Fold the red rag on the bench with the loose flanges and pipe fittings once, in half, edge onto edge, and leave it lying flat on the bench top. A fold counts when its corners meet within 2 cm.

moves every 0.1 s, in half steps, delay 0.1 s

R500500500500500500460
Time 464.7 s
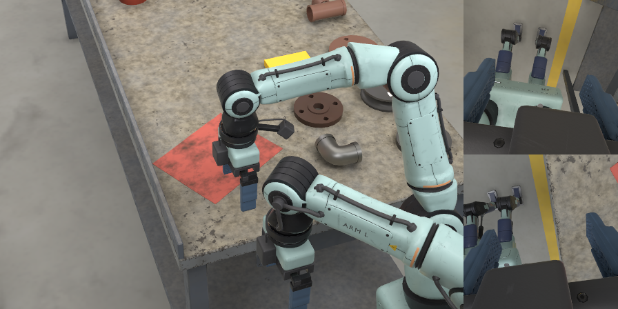C544 R498769506500600500467500594094e572709519 L517756438500600500467500594094e583712406

R498500512500510500460
R496500528500524500460
R496502543500536500467
R496502552500544500500
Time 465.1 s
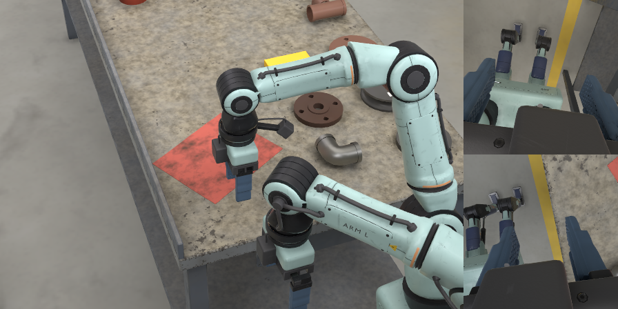C544 R498769508500600500473500596038e572709519 L517756438500600500467500594094e583712406

R496502556500546500500
R494502557500548500500
R494504557500548500500
R494506557500548500500
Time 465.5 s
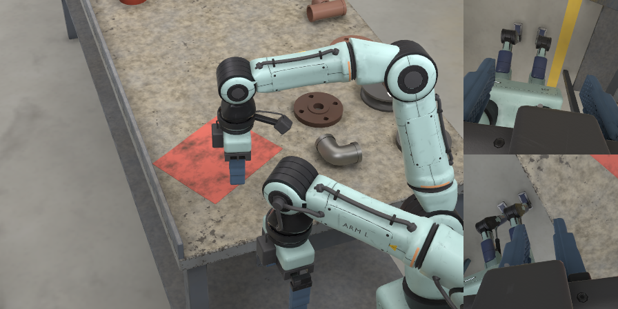C544 R497769516500600500498500600028e572709520 L517756438500600500467500594094e583712406

R494506557500548500500
R494508557500548500500
R496508556500548500500
R496510556500550500500
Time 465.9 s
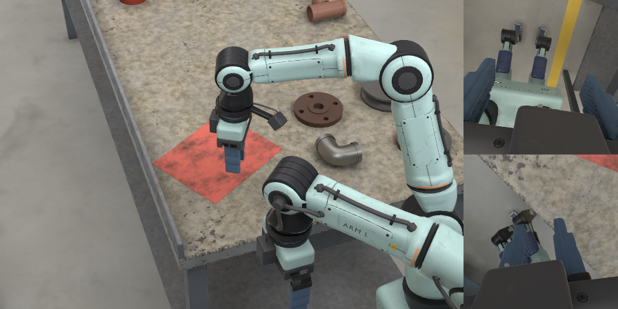C544 R496770525500600500524500597028e571709520 L517756438500600500467500594094e583712406

R496510556500550500500
R494512557500548500500
R493514555500548500500
R495516554502548499500
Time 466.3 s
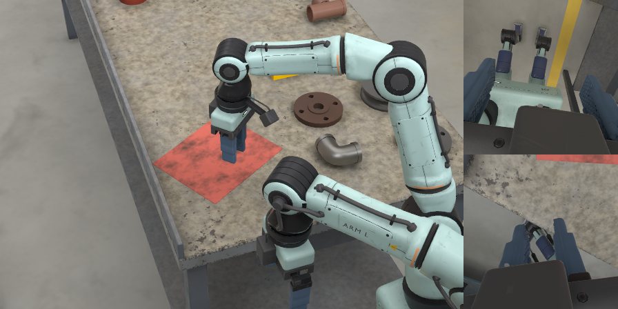C544 R495772534500600499549500587028e569710520 L517756438500600500467500594094e583712406

R496514543502540499500
R496510528
R499504513
R500502504
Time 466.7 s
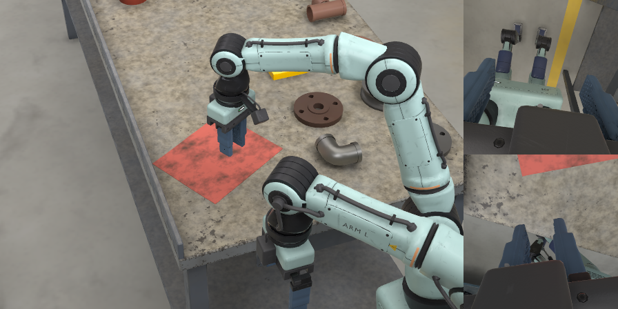C544 R495774540500600500565500576028e567710521 L517756438500600500467500594094e583712406

hold
hold
R490522502
R477546503
R466574506
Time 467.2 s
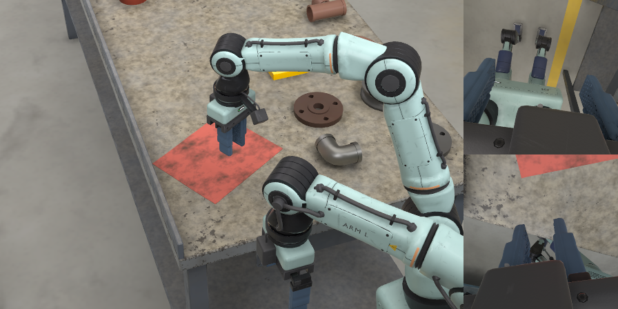C544 R494774541500600500566500575028e566711521 L517756438500600500467500594094e583712406

R460594508
R458608509
R460616508
R466616508
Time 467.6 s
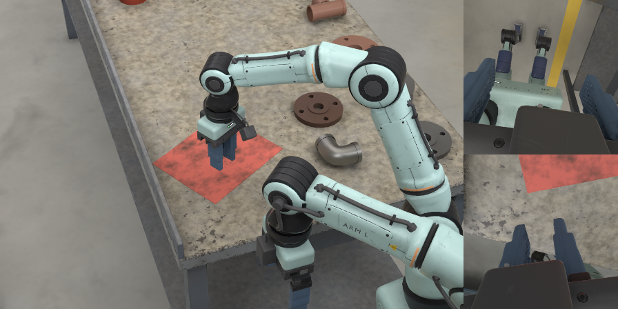C544 R489787542501600500566500575028e559714521 L517756438500600500467500594094e583712406

R474610505
R483596505
R490578502
R496552502
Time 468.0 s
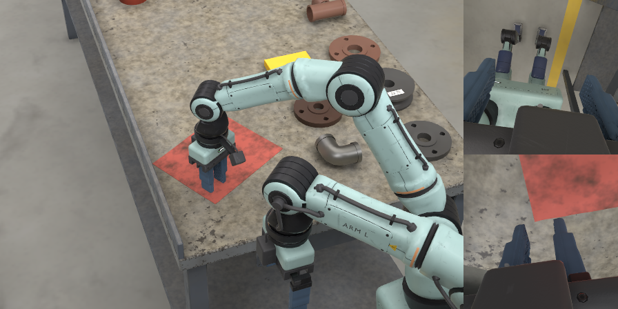C544 R484805543501600500566500575028e550719522 L517756438500600500467500594094e583712406

hold
hold
hold
hold
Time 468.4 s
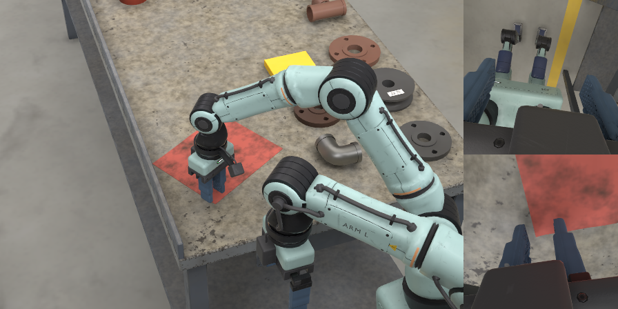C544 R483811543500600500566500575028e547720522 L517756438500600500467500594094e583712406

R503514507
R507526512
R508534514
R507530510
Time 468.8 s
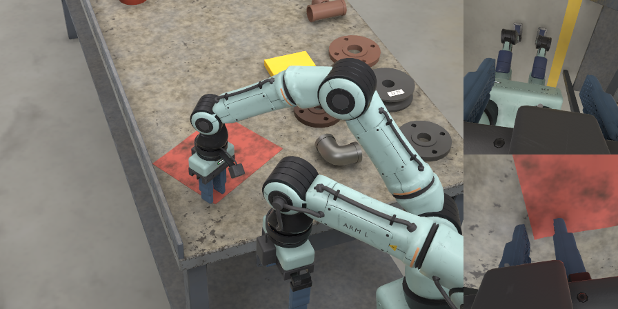C544 R484813544500600500566500575028e547721522 L517756438500600500467500594094e583712406

R504520505
hold
hold
hold
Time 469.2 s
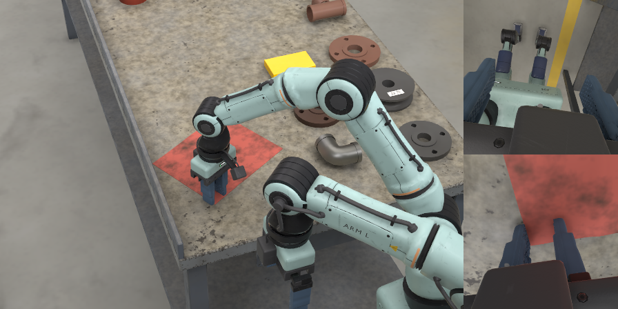C544 R484815545500600500566500575028e546721523 L517756438500600500467500594094e583712406

R503514503500500500495
R503508503
R503502501500498500495
hold
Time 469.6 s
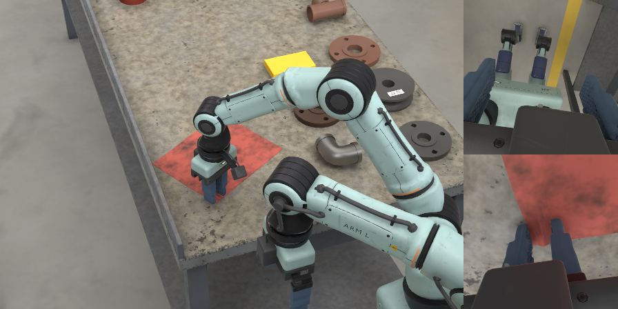C544 R485815545500600500566500575018e547721523 L517756438500600500467500594094e583712406

R500504500499500498495
hold
R499504498500500500496
hold
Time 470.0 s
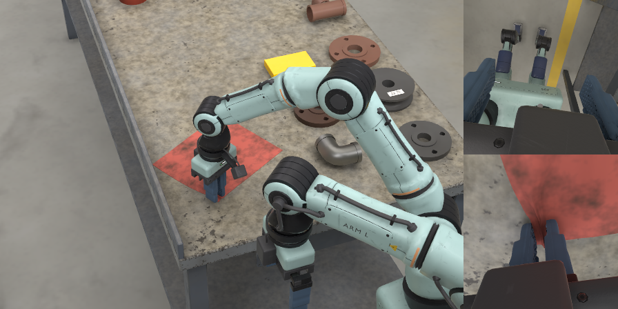C544 R485815545500600500566500575009e547721523 L517756438500600500467500594094e583712406

R499502498500500500497
hold
R499504498500500500497
hold
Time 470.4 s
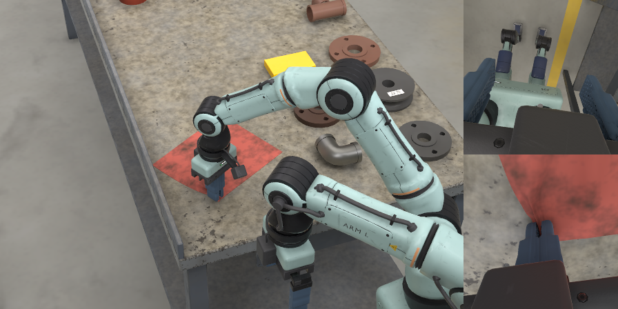C544 R485815545500600500566500575002e547721523 L517756438500600500467500594094e583712406

hold
hold
R502476510
R503450523500500500505
R505418542
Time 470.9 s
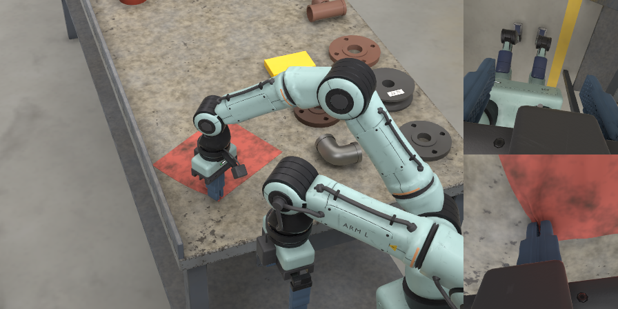C544 R485814546500600500566500575002e547721523 L517756438500600500467500594094e583712406

R509400553
R515394565499502498500
R525394574
R540408583
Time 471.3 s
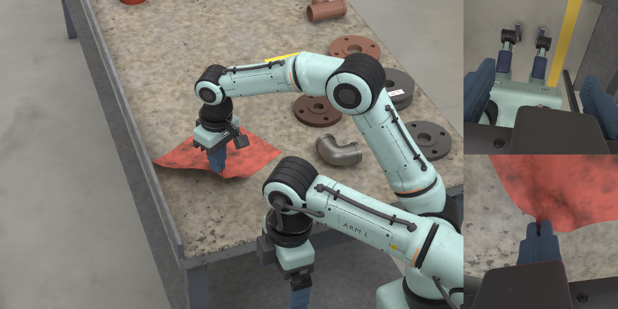C544 R486799554500600500566500575002e551719523 L517756438500600500467500594094e583712406

R556426587500502500500
R573466584
R584510575500502500500
R586554559
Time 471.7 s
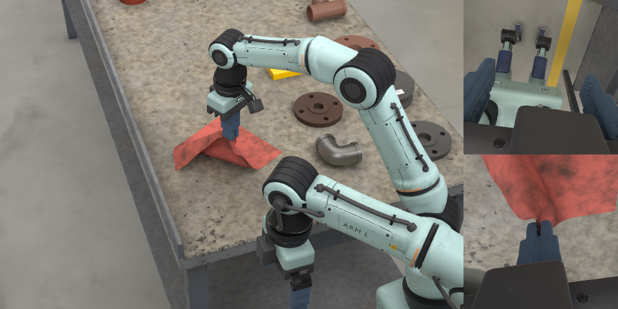C544 R495789567500600500567500575002e555717525 L517756438500600500467500594094e583712406

R582582545
R575596533500502500500
R566598526
R552586521
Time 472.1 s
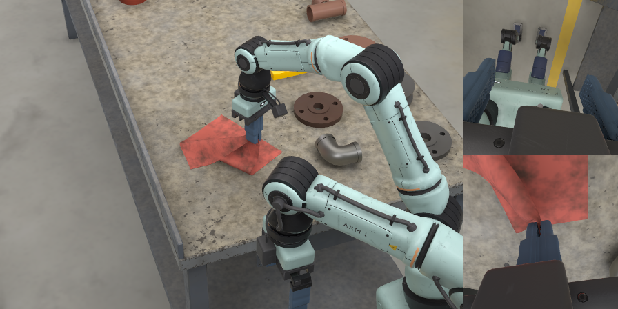C544 R508801575500600500567500574002e558716526 L517756438500600500467500594094e583712406

R540570518
R526546511
hold
hold
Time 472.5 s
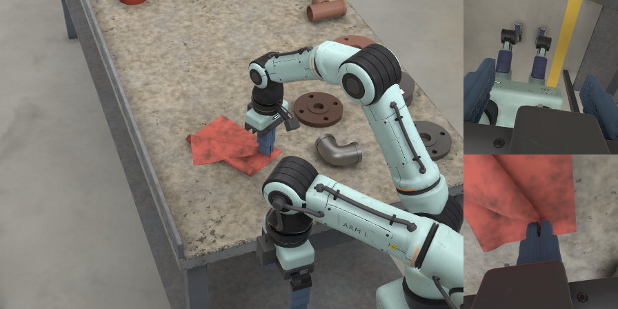C544 R514811577500600500568500574002e558717528 L517756438500600500467500594094e583712406

hold
hold
hold
R496482502500500500527
R492464501500498500500
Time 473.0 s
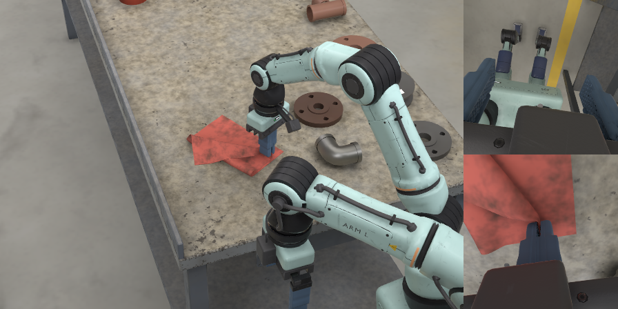C544 R514812577500600500568500574002e557717528 L517756438500600500467500594094e583712406

R474440505500488500500
R455426506500476500500
R430424510500464500500
R410432514500454500500
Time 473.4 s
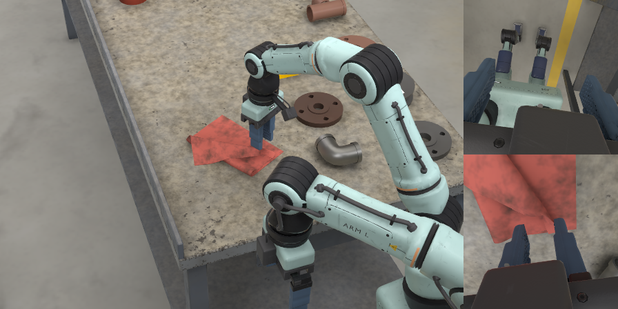C544 R510803578500600500562500578029e558717527 L517756438500600500467500594094e583712406

R394448517500450500500
R386464518500448500500
R391484516500452500500
R405500512500458500500
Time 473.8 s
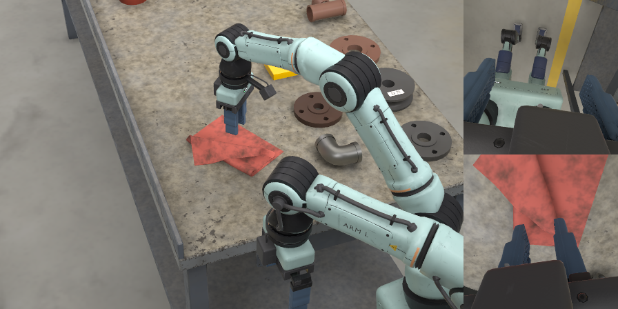C544 R494794581500600500539500592029e549723530 L517756438500600500467500594094e583712406

R434506508500472500500
R463506505500484500500
hold
hold
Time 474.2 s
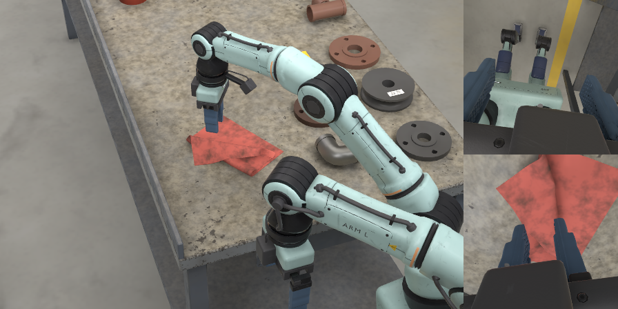C544 R484795582501600500525500597029e540732533 L517756438500600500467500594094e583712406

hold
hold
R481510486500502500500
R462522473500506500500
R447546462500508500500
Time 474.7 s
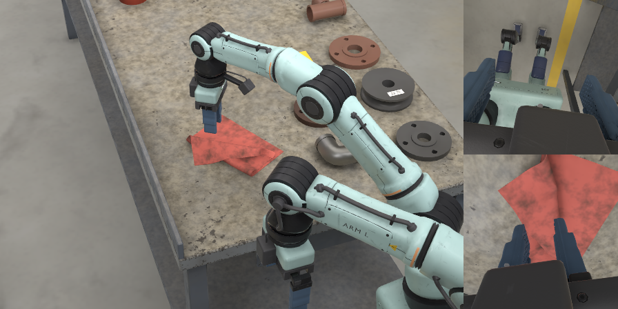C544 R482796581501600500524500597029e539733534 L517756438500600500467500594094e583712406

R447568462500510500500
R459582470500510500500
R472586481501510502500
R485576489
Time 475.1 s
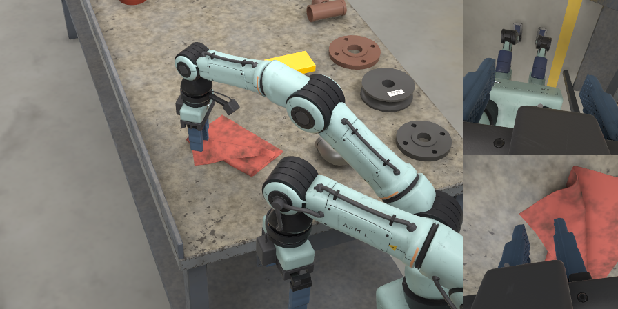C544 R474806576501600500529500596029e535738532 L517756438500600500467500594094e583712406

R494560496
R499538498
R500520500500500500500
hold
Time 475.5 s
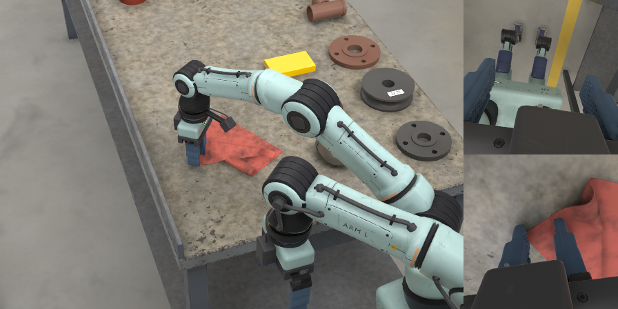C544 R473815575500600500531500595029e533740532 L517756438500600500467500594094e583712406

hold
R500504500
hold
R500504500500500500495
hold
R500504500500500500495
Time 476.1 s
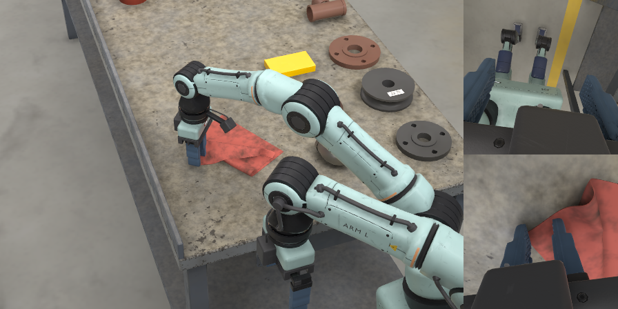C544 R473815575500600500531500595024e532740532 L517756438500600500467500594094e583712406

hold
R500504500499500498495
hold
R500502500499500498496
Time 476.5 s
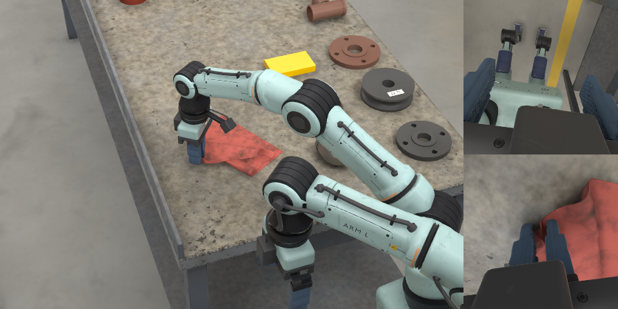C544 R473815575500600500531500595014e532740532 L517756438500600500467500594094e583712406

R500504500
R502504499500500500497
hold
R502504499500500500497
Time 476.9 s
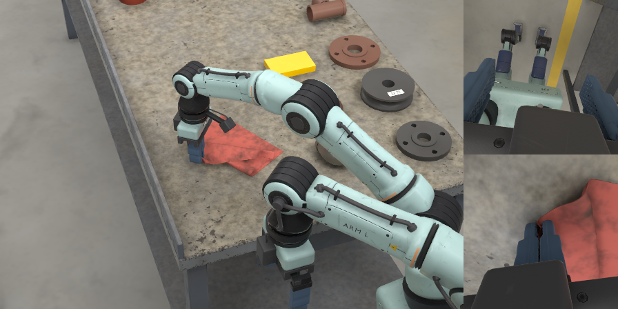C544 R473815575500600500532500595006e532741532 L517756438500600500467500594094e583712406

hold
R500504500
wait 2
R504474509500500500505
R507448521
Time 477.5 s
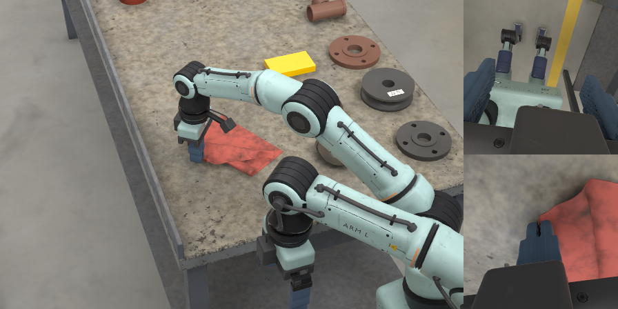C544 R473815575500600500532500595002e532740532 L517756438500600500467500594094e583712406

R513414540502500504500
R519398555503500503500
R525400574503500503500
R532418591503500503500
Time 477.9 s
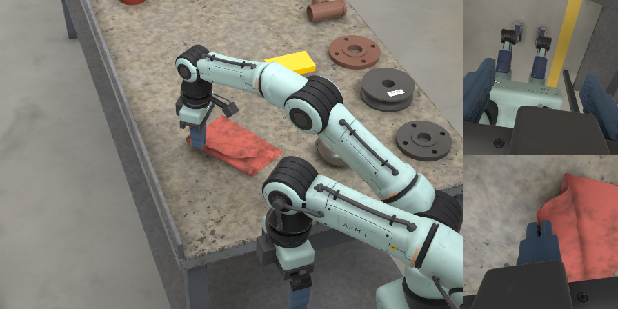C544 R475805580499600501532499595002e534739534 L517756438500600500467500594094e583712406

R534466601503500503500
R535516603504500505500
R532560591
R527584578503500503500
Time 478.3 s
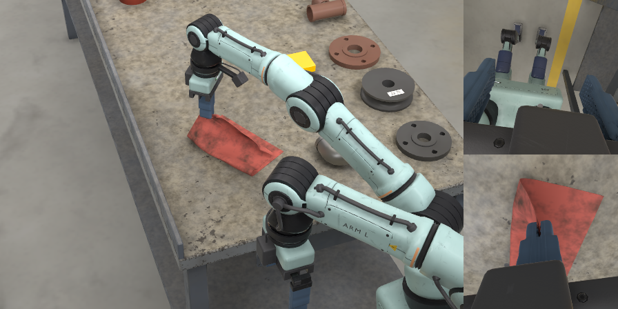C544 R480796594497600503532498595002e535746542 L517756438500600500467500594094e583712406

R521584560503500503500
R515572546
R510546528
hold
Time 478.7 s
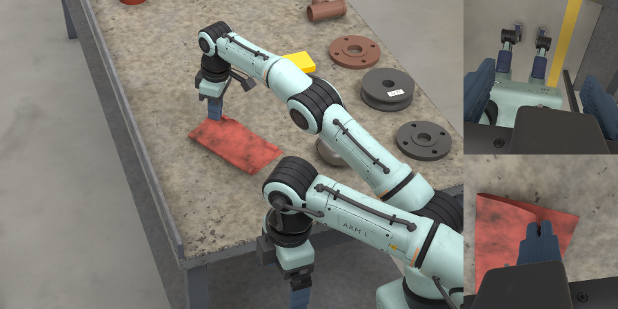C544 R484809605496600504532497595002e536752547 L517756438500600500467500594094e583712406

R502510506
hold
hold
hold
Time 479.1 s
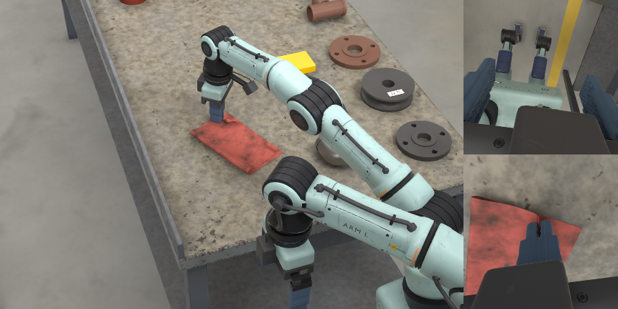C544 R484812607496600505532497595002e536753548 L517756438500600500467500594094e583712406

R503476488
R506450473
R508422453
R512414441
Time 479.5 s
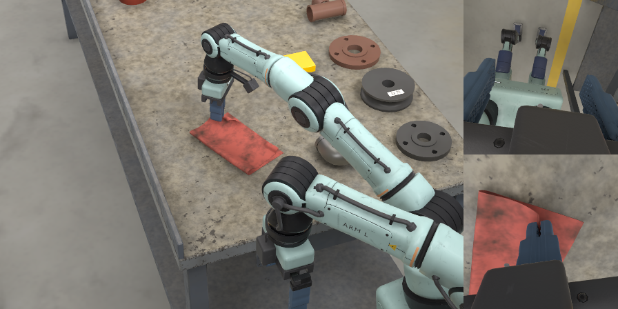C544 R485808605495600505532497595002e537750547 L517756438500600500467500594094e583712406

R516422441
R520440459499500498500
R519482503
R512526545
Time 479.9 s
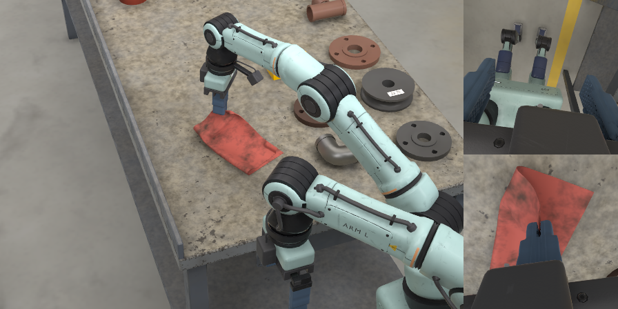C544 R487796597496600505532497595002e540737540 L517756438500600500467500594094e583712406

R506562569497500499500
R502580571
R500578556
R499566538
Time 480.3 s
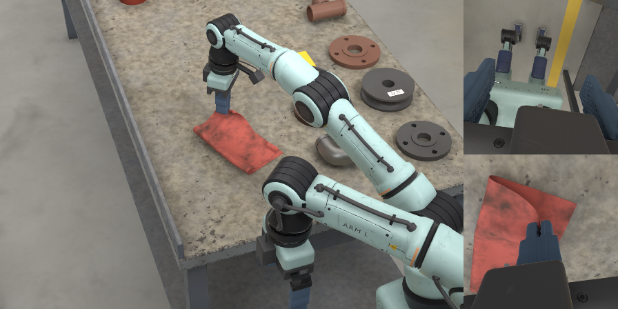C544 R488805606497600503532498595002e539746546 L517756438500600500467500594094e583712406

R496544521
hold
R498510505
hold
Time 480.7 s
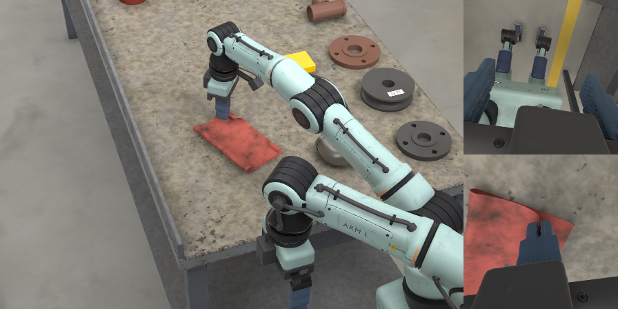C544 R488812610496600504532498595002e538754550 L517756438500600500467500594094e583712406

hold
hold
R500490500500504500527
R497480499500510500500
R495470498502522504500
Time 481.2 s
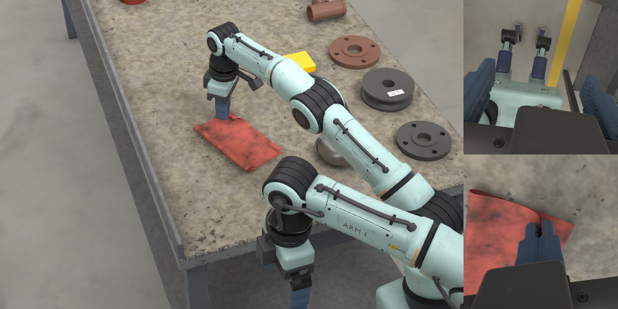C544 R488812610496600504532498595019e538754550 L517756438500600500467500594094e583712406

R490468498502532506500
R483470496503540507500
R479474496502542510500
R473480494502544510500
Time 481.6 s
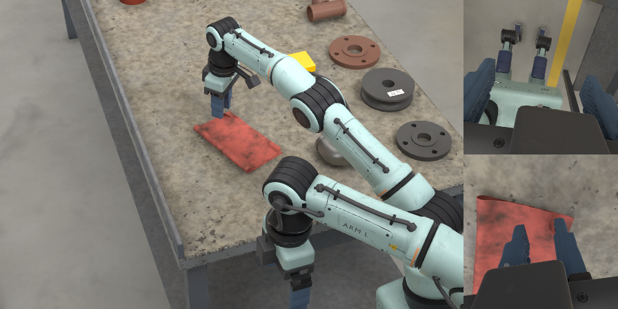C544 R486807610495600505545498589029e538753549 L517756438500600500467500594094e583712406

R471488493502544510500
R468494492502544510500
R469498494504542509500
R479500496503532507500
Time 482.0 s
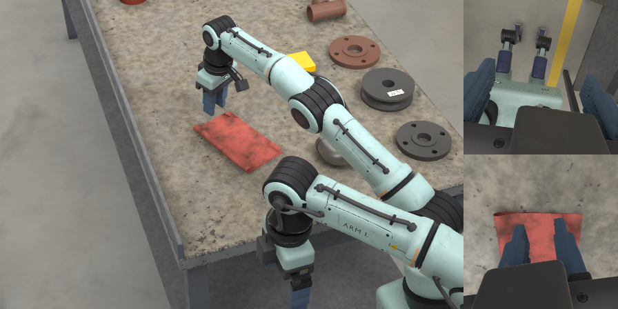C544 R482805609491599508565500576029e537752548 L517756438500600500467500594094e583712406

R486500497
hold
hold
hold
